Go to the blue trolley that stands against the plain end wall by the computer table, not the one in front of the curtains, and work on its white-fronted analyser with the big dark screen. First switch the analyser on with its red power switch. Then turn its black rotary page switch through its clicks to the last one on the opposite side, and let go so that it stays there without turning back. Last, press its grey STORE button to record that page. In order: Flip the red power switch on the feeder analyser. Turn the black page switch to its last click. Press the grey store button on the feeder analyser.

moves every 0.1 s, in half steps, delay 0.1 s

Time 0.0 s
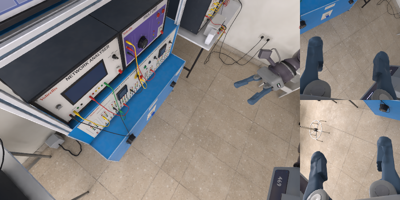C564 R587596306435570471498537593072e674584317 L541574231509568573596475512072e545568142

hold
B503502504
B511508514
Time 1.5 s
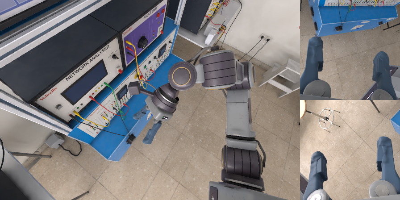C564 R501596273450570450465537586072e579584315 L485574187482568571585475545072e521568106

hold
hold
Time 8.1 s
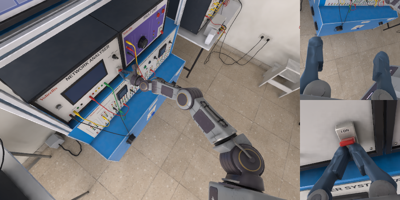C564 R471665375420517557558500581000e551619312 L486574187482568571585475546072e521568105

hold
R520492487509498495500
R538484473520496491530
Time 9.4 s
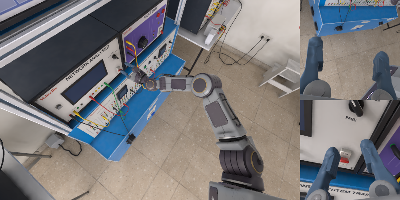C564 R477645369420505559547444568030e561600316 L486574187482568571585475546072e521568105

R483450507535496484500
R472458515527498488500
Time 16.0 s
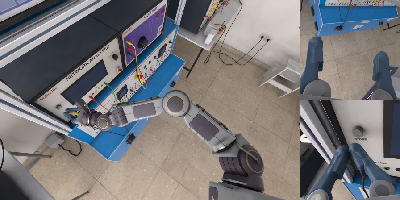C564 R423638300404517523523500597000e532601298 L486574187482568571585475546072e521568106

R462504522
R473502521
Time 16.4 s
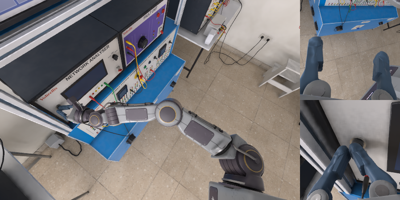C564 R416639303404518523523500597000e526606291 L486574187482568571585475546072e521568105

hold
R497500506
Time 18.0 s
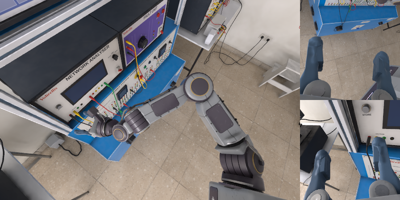C564 R445631288408534522523500597064e544588305 L486574187482568571585475546072e521568105

hold
hold
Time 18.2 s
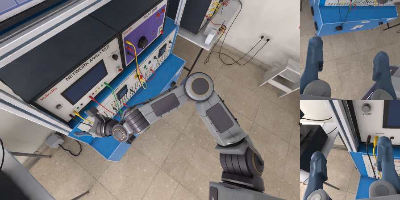C564 R445630287409534522523500597072e544588305 L486574187482568571585475546072e521568105

hold
hold
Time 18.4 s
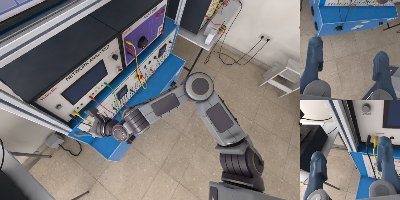C564 R445630287409534522523500597072e544588305 L486574187482568571585475546072e521568105

hold
hold
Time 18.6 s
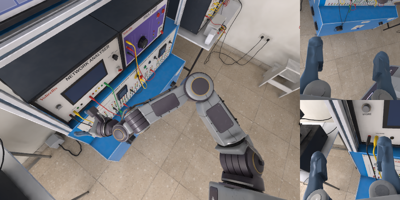C564 R445630287409534522523500597072e544588305 L486574187482568571585475546072e521568105

hold
hold
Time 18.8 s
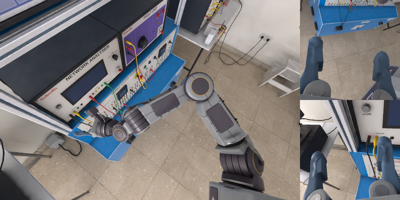C564 R445630287409534522523500597072e544588305 L486574187482568571585475546072e521568105

done
